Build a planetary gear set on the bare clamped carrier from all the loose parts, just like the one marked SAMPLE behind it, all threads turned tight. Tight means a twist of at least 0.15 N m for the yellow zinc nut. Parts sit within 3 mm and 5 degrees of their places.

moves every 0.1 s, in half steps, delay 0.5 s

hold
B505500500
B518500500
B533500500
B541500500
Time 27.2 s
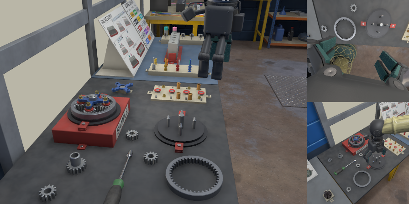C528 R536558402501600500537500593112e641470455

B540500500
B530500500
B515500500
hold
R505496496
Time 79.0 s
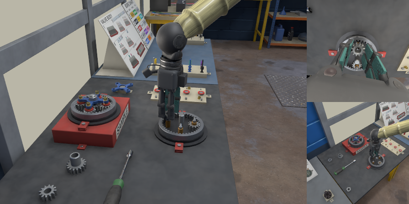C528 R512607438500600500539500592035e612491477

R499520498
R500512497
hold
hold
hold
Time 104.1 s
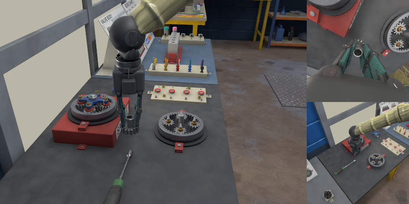C528 R486598414499600500600501508024e585476446

R552506530
R525518516500502497500
R507514505
hold
R502496499
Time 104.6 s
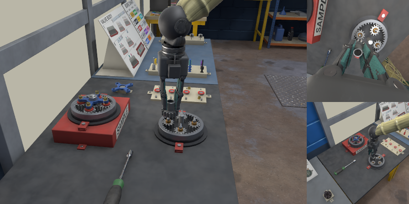C528 R515595432499600500600501506024e614471459

hold
R500500500
R500506500
R500514500
R500524500e488508504
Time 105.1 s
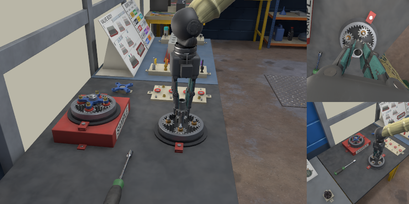C528 R522597436500600500600500504024e619471462

R500532500e484512505
R502540499e477512503
R502542499e476512501
R500536500e477510500
R500530500e483510501
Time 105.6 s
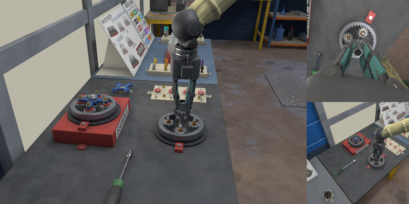C528 R523599436500600500600500504024e619471462

R500516500e490504500
Re498502501
hold
hold
R502500499501500502510
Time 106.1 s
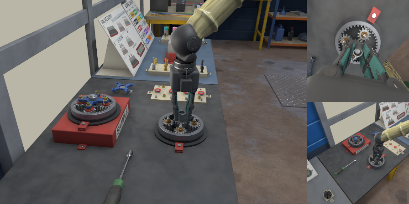C528 R523609436500600500600500504024e613474463

hold
hold
R500500500
hold
hold
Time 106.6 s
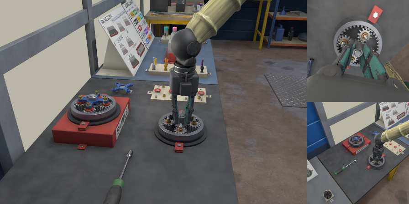C528 R523611436500600500600500504024e611475463

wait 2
R501482502
R503464508500500500505
R513458526e545496515
R524466553500502500500e558504528
R535488587499506498500e565516540
R546508609499508498500e568526548
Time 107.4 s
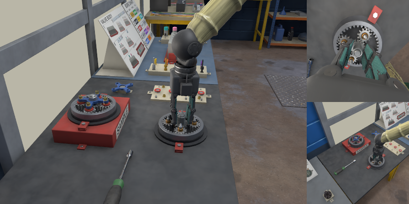C528 R523611436499600500600501504035e612475463

R550520621500508500500e570534549
R552522624502506499500e569536545
R554522623502506499500e565538540
R550520621502508499500e563538537
R549520617503508500500e556536532
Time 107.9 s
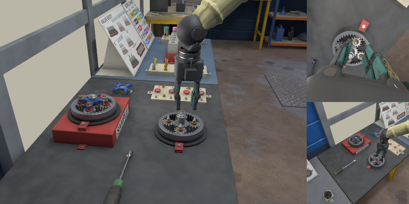C528 R528604448500600500600500502040e624475468

R544520608503506500500e550532527
R533514581502506499500e533524520
R521508552e517514509
R510502523e506504501
R502498506e502498499
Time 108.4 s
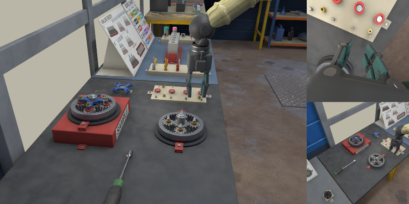C528 R541609481500600499600500496040e644486481

Re497496500
hold
hold
hold
hold
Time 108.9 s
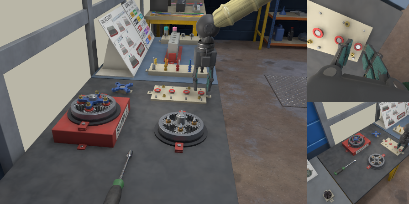C528 R550612500500600499600500492040e652492485

R499498496
hold
hold
hold
R498510501
R498522501
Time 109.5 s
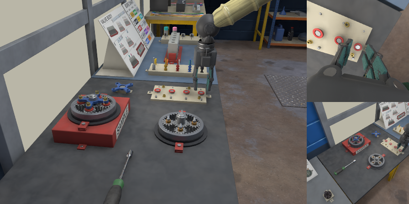C528 R550612500500600500600500492040e652492485

R500528500
R500524500e494510505
R500514500e498508504
Re501504502
hold
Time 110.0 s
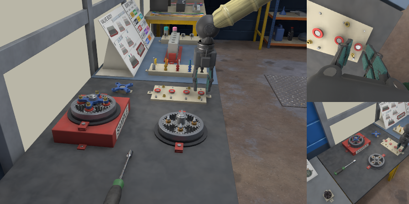C528 R549614500500600500600500492040e651492485

R500498497500500500460
hold
hold
hold
hold
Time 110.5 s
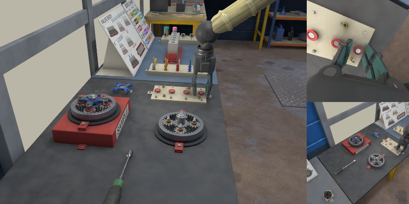C528 R549618500500600500600500492040e649494486

hold
R500482497
R497466490
R488458466e499476486
R477462439e485470481
R465470410e465462472
R459478390e450460466
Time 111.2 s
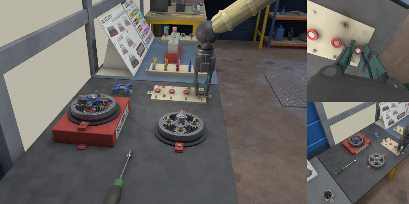C528 R549618500500600500600500492024e650494486

R454478378500500500500e442460462
R453478376e439460459
R453480376e437462456
R453480376e436466454
R454480378e434468452
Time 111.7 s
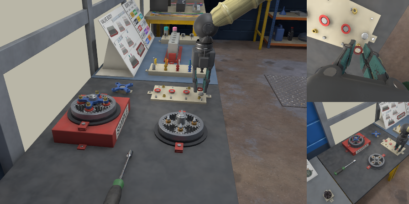C528 R545609488500600500600500492024e647486482

R453480379e433470448
R456484387e436474448
R463492399e443480453
R474514429e448494467
R483536460e454506483
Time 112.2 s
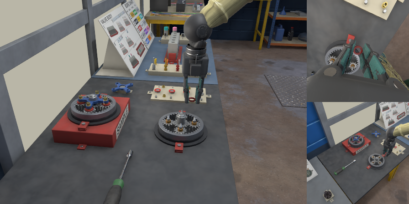C528 R532604455500600501600500492024e629475469

R492544483e463514496
R498538497e476512501
R500522500e487508503
hold
hold
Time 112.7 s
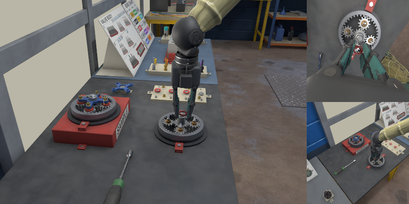C528 R522602428500600501600500492024e612468456

R500506500
R500514500
R499518498
R499518498
hold
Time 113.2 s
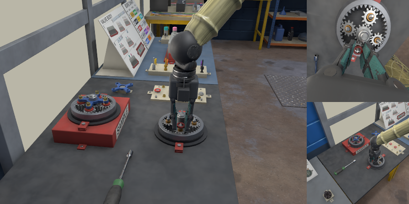C528 R521610426500600500600500492024e606471455

hold
hold
R500502500500500500510
R500502500500500500509
hold
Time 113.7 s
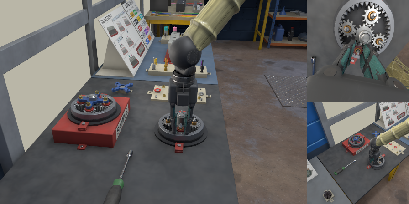C528 R521614426500600500600500492024e603472455

hold
hold
hold
R503488500
R502470503e523494507
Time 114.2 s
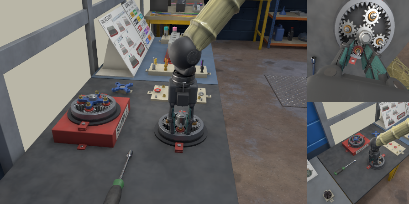C528 R521614426500600500600500492033e603472454

R504450518e544492516
R507444538500498500507e555494525
R511458568500496500500e561506538
R516482594500496500500e560522550
R520500612500494500500e556532555
R522506618502494499500e553536555
